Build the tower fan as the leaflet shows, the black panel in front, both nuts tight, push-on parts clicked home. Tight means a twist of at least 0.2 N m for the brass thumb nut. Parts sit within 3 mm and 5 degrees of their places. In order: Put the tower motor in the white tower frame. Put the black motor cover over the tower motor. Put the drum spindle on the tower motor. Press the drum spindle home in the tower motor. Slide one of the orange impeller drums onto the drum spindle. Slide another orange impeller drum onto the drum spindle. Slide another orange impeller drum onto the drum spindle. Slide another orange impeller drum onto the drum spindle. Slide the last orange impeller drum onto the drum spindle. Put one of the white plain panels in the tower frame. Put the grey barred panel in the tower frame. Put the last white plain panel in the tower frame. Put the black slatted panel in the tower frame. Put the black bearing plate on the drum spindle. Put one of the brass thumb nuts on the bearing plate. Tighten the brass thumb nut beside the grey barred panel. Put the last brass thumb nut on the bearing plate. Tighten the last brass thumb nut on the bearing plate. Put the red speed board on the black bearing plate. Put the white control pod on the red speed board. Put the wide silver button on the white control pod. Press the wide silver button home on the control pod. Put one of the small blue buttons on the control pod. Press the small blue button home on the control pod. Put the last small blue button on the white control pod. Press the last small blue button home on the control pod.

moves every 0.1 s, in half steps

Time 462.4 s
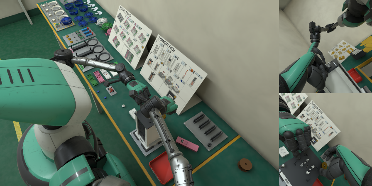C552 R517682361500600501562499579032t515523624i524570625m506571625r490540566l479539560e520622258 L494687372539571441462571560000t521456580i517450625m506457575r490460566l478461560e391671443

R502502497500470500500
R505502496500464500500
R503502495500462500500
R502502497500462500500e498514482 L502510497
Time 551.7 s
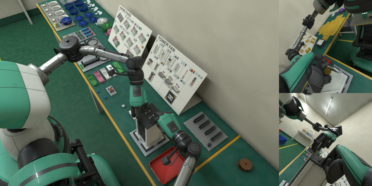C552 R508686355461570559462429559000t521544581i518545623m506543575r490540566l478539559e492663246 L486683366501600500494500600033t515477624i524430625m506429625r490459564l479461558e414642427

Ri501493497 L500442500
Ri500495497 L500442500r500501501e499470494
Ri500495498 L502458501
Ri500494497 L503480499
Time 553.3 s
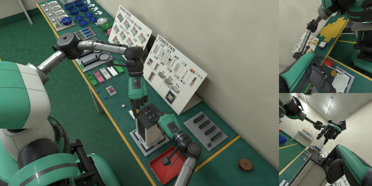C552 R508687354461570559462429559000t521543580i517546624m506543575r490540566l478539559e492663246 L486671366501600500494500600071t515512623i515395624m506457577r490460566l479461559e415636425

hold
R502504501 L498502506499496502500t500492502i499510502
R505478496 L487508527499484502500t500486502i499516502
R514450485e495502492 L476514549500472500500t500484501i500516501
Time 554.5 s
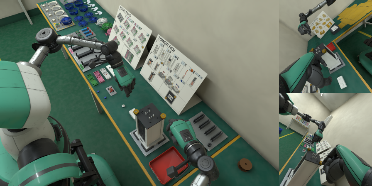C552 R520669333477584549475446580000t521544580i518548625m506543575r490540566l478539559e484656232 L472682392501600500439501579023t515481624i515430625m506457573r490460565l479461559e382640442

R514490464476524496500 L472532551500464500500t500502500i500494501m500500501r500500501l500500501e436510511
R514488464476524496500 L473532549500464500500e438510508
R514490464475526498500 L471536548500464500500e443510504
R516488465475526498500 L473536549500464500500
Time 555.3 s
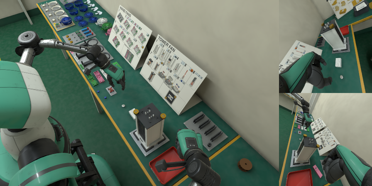C552 R527666317494598521508479598000t521544580i518548625m506543575r490540566l478539559e477649225 L460697413501600500407500536028t515483624i515424626m506457574r490460566l478461560e357645444

R516492465474524495500 L474536545500464500500
R514490466476524496500 L474536548500464500500
R513490468478522498500 L475534546500464500500
R513492473481518497500 L475534546500464500500
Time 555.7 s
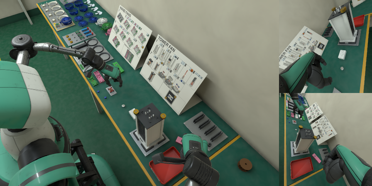C552 R531664309499600504525496597000t521544580i518548625m506543575r490540566l478539559e477648225 L455705423501600500400501509028t515483624i515424626m506457574r490460566l478461560e348648442

R508496484489512498500 L474536548500464500500
L474536548500464500500
L474536548502464501500
L472536546502464501500
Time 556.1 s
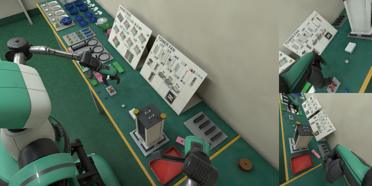C552 R532663306500600500530500595000t521544580i518548625m506543575r490540566l478539559e477648225 L449713433500600500402500482028t515483624i515424626m506457574r490460566l478461560e342650440

L471538548500464500500
L472538551500464500500
L472540551500464500500
L474542548501466498500
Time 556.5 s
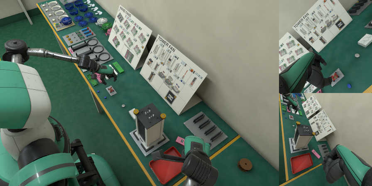C552 R532663306500600500530500595000t521544580i518548625m506543575r490540566l478539559e477648225 L443721444501600499410500456028t515483624i515424626m506457574r490460566l478461560e338652439

L481546533502476501500
L489546517502488501500
L497528505
hold
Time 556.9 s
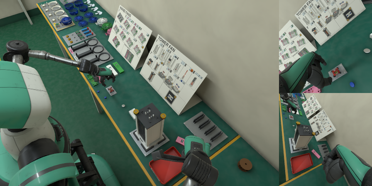C552 R532663306500600500530500595000t521544580i518548625m506543575r490540566l478539559e477648225 L440730449500600500416500446028t515483624i515424626m506457574r490460566l478461560e339653439

hold
hold
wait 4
L498498499
hold
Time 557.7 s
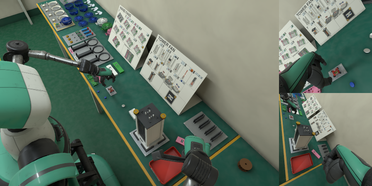C552 R532663306500600500530500595000t521544580i518548625m506543575r490540566l478539559e477648225 L440730448500600500416500446028t515483624i515424626m506457574r490460566l478461560e339653439

hold
L500502500
L503518492500498500500
L506534483
L506542483500498500500e527502510
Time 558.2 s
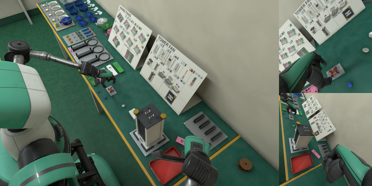C552 R532663306500600500530500595000t521544580i518548625m506543575r490540566l478539559e477648225 L441733447500600500416500446028t515483624i515424626m506457574r490460566l478461560e341654439

L505540489
L503532495500498500500
L500528496
L500516500500500500500
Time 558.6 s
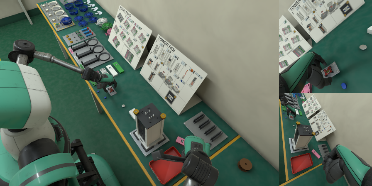C552 R532663306500600500530500595000t521544580i518548625m506543575r490540566l478539559e477648225 L441741445500600500417500445028t515483624i515424626m506457574r490460566l478461560e345655441

hold
hold
hold
L498502499
L498506499
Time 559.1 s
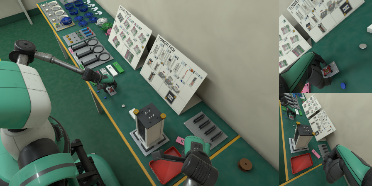C552 R532663306500600500530500595000t521544580i518548625m506543575r490540566l478539559e477648225 L441742445500600500417500445028t515483624i515424626m506457574r490460566l478461560e345655441

L499510497
L501512498
L500512500
L498500499
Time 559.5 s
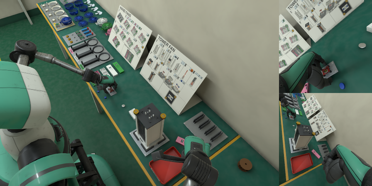C552 R532663306500600500530500595000t521544580i518548625m506543575r490540566l478539559e477648225 L441743444500600500417500445028t514483624i515423626m506457574r490460566l478461560e346655441

L497500501
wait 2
Lt500499500
hold
L499498502t500495500i500504500
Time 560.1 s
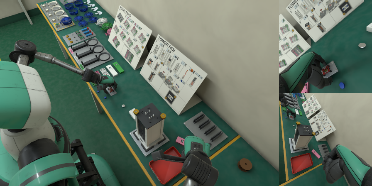C552 R532663306500600500530500595000t521544580i518548625m506543575r490540566l478539559e477648225 L441743445500600500417500445028t515483624i515423626m506457574r490460566l478461560e346655441

L501492503i500505500
L501488503500502500500t500495500i499500500
L499490502t500496500i500498500
L500496500t500496500
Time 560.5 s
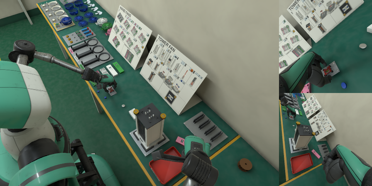C552 R532663306500600500530500595000t521544580i518548625m506543575r490540566l478539559e477648225 L441741445500600500416500445021t515477624i515424626m506457574r490460566l478461560e345655441

Lt500496500
Lt500496500
Lt500496500
Lt500496500
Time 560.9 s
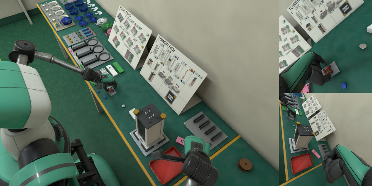C552 R532663306500600500530500595000t521544580i518548625m506543575r490540566l478539559e477648225 L441742445500600500416500445017t516472624i515424626m506457574r490460566l478461560e345655441

Lt500496500
Lt500496500
Lt499497500
Lt500500499i500503499
Lt500496498i500507499m500500498r500500498l501500498
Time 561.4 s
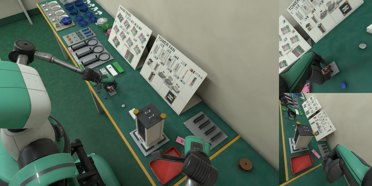C552 R532663306500600500530500595000t521544580i518548625m506543575r490540566l478539559e477648225 L441742445500600500416500445013t515469624i515426625m506457574r490460566l478461560e345655441

Lt500494498i500508499m500500497r500500497l501500497
Lt500495499m500500497r500500497
Lt500495499m500500497r500500497l501500497
Lt500494499i500502500m500500497r500500497
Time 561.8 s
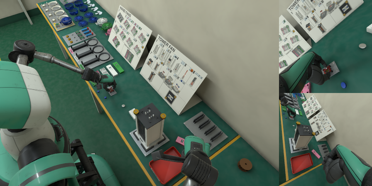C552 R532663306500600500530500595000t521544580i518548625m506543575r490540566l478539559e477648225 L441742445500600500416500445008t515467624i516432624m506457570r490460562l479461556e345655441

Li500502500m500500497r500500497l500500498
Lt500494499i500502500m500500497r500500497l500500498
Lt500493499i500502500m500500497r500499498l500499498
Lm500499498
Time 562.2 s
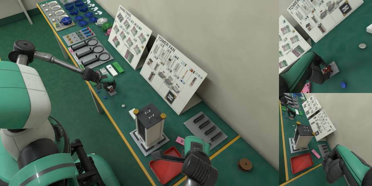C552 R532663306500600500530500595000t521544580i518548625m506543575r490540566l478539559e477648225 L441742445500600500416500445007t515467624i515433625m506456565r490459559l479460553e345655441

L500500500t501493498m500499498r500499499l500499499
Lr499499499l500499499
hold
Li500503499r500499499
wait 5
Lt502494499
hold
hold
Lt501494498
hold
hold
hold
L499480502
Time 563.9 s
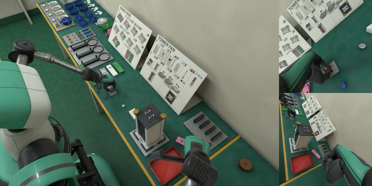C552 R532663306500600500530500595000t521544580i518548625m506543575r490540566l478539559e477648225 L441742445500600500416500445007t516466624i515433625m506456564r490458557l478459552e345655441

L499460502
L499442502
L500428496t500496499
L512420482t499496499
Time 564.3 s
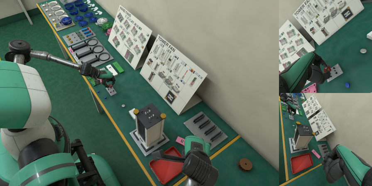C552 R532663306500600500530500595000t521544580i518548625m506543575r490540566l478539559e477648225 L441730445500600500416500445006t516465624i515433625m506456564r490458557l478459552e340653439

L526416464
L538420448
L546426437
L549428432e562474518
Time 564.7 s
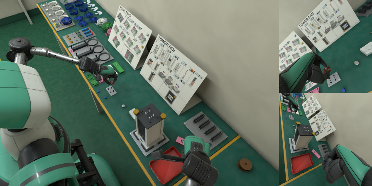C552 R532663306500600500530500595000t521544580i518548625m506543575r490540566l478539559e477648225 L448713435500600500416500445006t515465624i515433625m506456564r490458557l478459552e345650441

L549428434
L549428434
L549428432
L549428432
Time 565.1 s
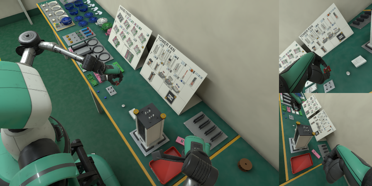C552 R532663306500600500530500595000t521544580i518548625m506543575r490540566l478539559e478649225 L459697421500600500416500445006t515465624i515433625m506456564r490458557l478459552e361644444

L548428433
L548428433
L548430433e581454481
L547428430
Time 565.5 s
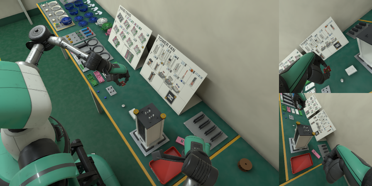C552 R532663306500600500530500595000t521544580i518548625m506543575r490540566l478539559e478648225 L470682406500600500416500445006t515465624i515433625m506456564r490458557l478459552e379635442

L547428430
L546430432
L549432432
L555448426e576460449
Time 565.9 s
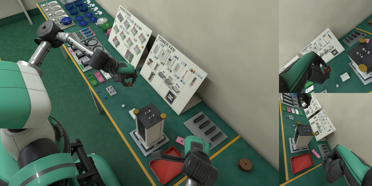C552 R532663306500600500530500595000t521544580i518548625m506543575r490540566l478539559e477648225 L480667392499600500416500445006t515465624i515433625m506456564r490458557l478459552e396626435

L558468421e577468443
L558500418e576484442
L556528420e572500444
L556548424e570512443
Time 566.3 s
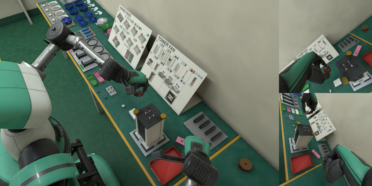C552 R532663306500600500530500595000t521544580i518548625m506543575r490540566l478539559e478649225 L493666375499600501416500445006t515465624i515433625m506456564r490458557l478459552e412622422

L551556433e560518448
L537556450
L521548471
L509528487
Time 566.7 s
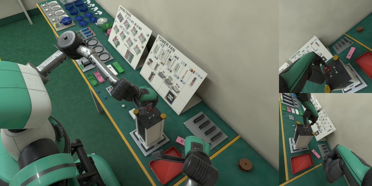C552 R532663306500600500530500595000t521544580i518548625m506543575r490540566l478539559e477648225 L501677363499600501416500445006t515465624i515433625m506456564r490458557l478459552e423626413

hold
L499500502
L499500502498500499500
hold
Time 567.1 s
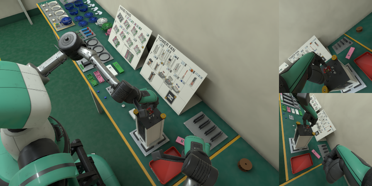C552 R532663306500600500530500595000t521544580i518548625m506543575r490540566l478539559e477648225 L502678363500600500416500445006t515465624i515433625m506456564r490458557l478459552e423627413

hold
L498512499
L497522498
L497518498
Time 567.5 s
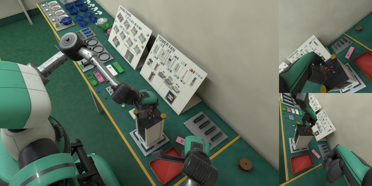C552 R532663306500600500530500595000t521544580i518548625m506543575r490540566l478539559e477648225 L501681363500600500416500445006t515465624i515433625m506456564r490458557l478459552e423628413

hold
hold
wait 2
L500502500
L500506500500498500500
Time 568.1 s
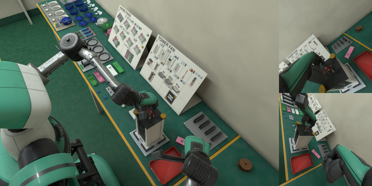C552 R532663306500600500530500595000t521544580i518548625m506543575r490540566l478539559e477648225 L501682363500600500416500445006t515465624i515433625m506456564r490458557l478459552e423629413

L501510498
L501512498
L500512500
L497512501
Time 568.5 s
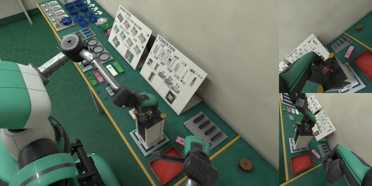C552 R532663306500600500530500595000t521544580i518548625m506543575r490540566l478539559e477648225 L501684362500600500417500445006t515465624i515433625m506456564r490458557l478459552e424630413

L499514502
L500498500
Lt501497499
hold
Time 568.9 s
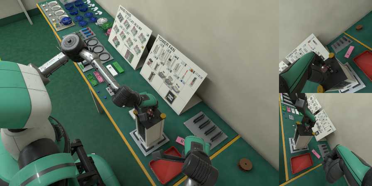C552 R532663306500600500530500595000t521544580i518548625m506543575r490540566l478539559e477648225 L501684362500600500417500445001t515461623i515436624m506456564r490458557l478459552e424630413

hold
hold
hold
hold
L502500501
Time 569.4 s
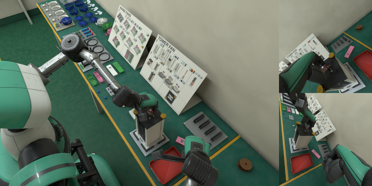C552 R532663306500600500530500595000t521544580i518548625m506543575r490540566l478539559e477648225 L501684362500600500417500445001t516461622i515436624m506456564r490458557l478459552e424630413

hold
L501500503
L498500503
L496502502
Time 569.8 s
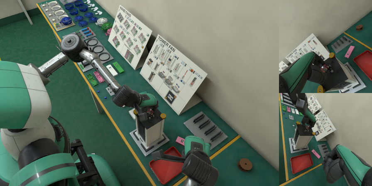C552 R532663306500600500530500595000t521544580i518548625m506543575r490540566l478539559e477648225 L501685363500600500417500445001t516461622i515436624m506456564r490458557l478459552e424630413

L496502500
hold
L498500496
hold
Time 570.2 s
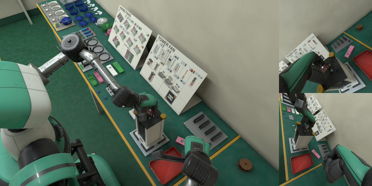C552 R532663306500600500530500595000t521544580i518548625m506543575r490540566l478539559e477648225 L501685362500600500417500445001t516461622i515436624m506456564r490458557l478459552e424630413

L499500497
L502500497
L502502497
L503502499
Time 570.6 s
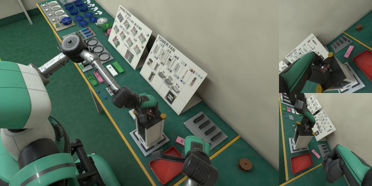C552 R532663306500600500530500595000t521544580i518548625m506543575r490540566l478539559e477648225 L501685362500600500417500445001t516461622i515436624m506456564r490458557l478459552e424630413

hold
L503500502
Lt501500500
L501502503
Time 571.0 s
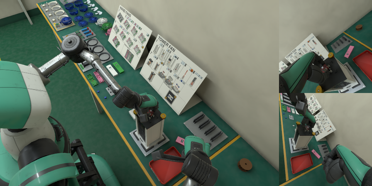C552 R532663306500600500530500595000t521544580i518548625m506543575r490540566l478539559e477648225 L502686362500600500417500445001t516462623i515436624m506456564r490458557l478459552e424631413

hold
Lt502500500
L497500501
hold
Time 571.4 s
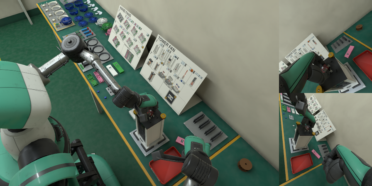C552 R532663306500600500530500595000t521544580i518548625m506543575r490540566l478539559e477648225 L501686362500600500417500445001t517462623i515436624m506456564r490458557l478459552e424631413

hold
L498500499t499500500
L497500498t499500500
Lt500501500
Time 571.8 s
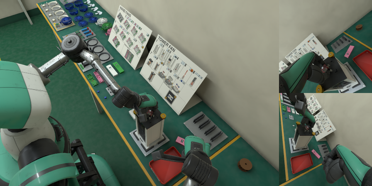C552 R532663306500600500530500595000t521544580i518548625m506543575r490540566l478539559e477648225 L501686362500600500417500445001t517462623i515436624m506456564r490458557l478459552e424631413

L496500500i500499500
L496498500t501502500i500498500
hold
Lt500503500m500500501r500500501l500500501
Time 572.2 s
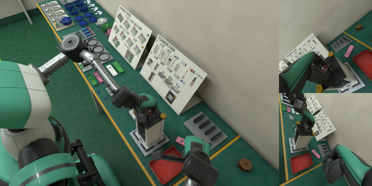C552 R532663306500600500530500595000t521544580i518548625m506543575r490540566l478539559e477648225 L501685362500600500417500445004t517464623i515434624m506456564r490458557l478459552e424630413

Lt499507501i500499501m500501505r500501504l500501504
Lt499508501m500501507l500501503
Lt499507501m500502504l500500503
L498500499t499504501m500501503r500500502l500500502
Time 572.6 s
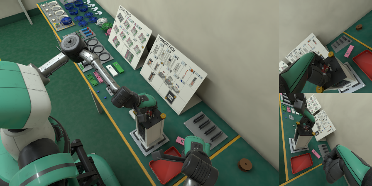C552 R532663306500600500530500595000t521544580i518548625m506543575r490540566l478539559e477648225 L501685362500600500417500445012t516472624i515433625m507458570r490459561l478460556e424630413

Lm500500502
Li499501500r500500502l500500501
L500500500t499504500i499497500r500500502
L502498501t499512500i500491500m500499502l500500501
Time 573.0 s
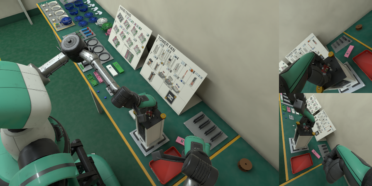C552 R532663306500600500530500595000t521544580i518548625m506543575r490540566l478539559e477648225 L501685362500600500417500445015t515474624i515431625m507457572r490459564l478460557e424630413

L505498503t499513500r500500502
L507496504t500508500
L505494503t500501500r500501501l501501502
hold
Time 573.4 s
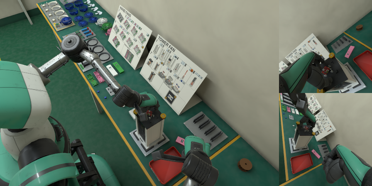C552 R532663306500600500530500595000t521544580i518548625m506543575r490540566l478539559e477648225 L502685363500600500417500445029t515484624i515424625m507456574r490460566l478461559e424630413

Lm500500501l501501501
hold
L499500502
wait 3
Rt500501502i499503501
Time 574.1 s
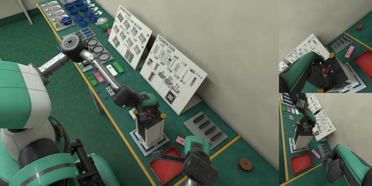C552 R532663306500600500530500595000t521544581i518548625m506543575r490540566l478539559e477648225 L502685363500600500417500445028t515483624i515424625m507457575r490460566l479461560e424630413

Rt500498518i498517504
Rt497481538i497537504
Rt495458539i498548499l501500500
Rt495449522i500539495
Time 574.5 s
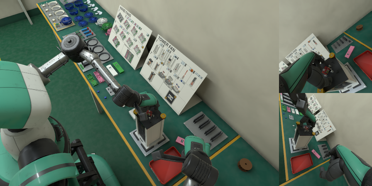C552 R532663306500600500530500595038t517515623i515592627m506543575r490540566l478539559e477648225 L502685363500600500417500445028t515483624i515424625m507457575r490460566l479461560e424630413

hold
hold
Rt500494498
Rt500497499
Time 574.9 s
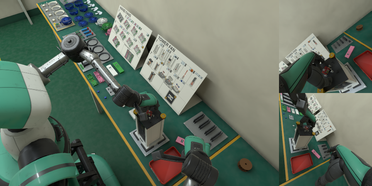C552 R532663306500600500530500595070t515489623i515606624m506543575r490540566l478539559e477648225 L502685363500600500417500445028t515483624i515424625m507457575r490460566l479461560e424630413

R498500503500498500500t500505501i500492502 L500496500
R487502520498488496500t500512502i500486502 L500476500
R475504543495478492500t500516501i500484501 L498452499
R469506556492470490500t500512500i500488500 L492442509
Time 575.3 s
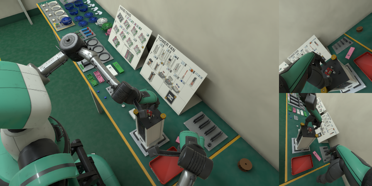C552 R529664312504600497519502598049t515503625i515589625m506543575r490540566l478539559e480649227 L501678363500600500417500445028t515483624i515424625m507456575r490460566l479461560e424629413

R467506559492468490500t500509500i500489500 L482444524
R465506561492468490500t500511500i500488500 L463460550500502500500e456482543
R464504560492466490500t500503500i500498500 L447480575500506500500e435490563
R465506558492466490500t501512499i501491499m500500498r500500498l500501499 L438490586500506500500e419500574
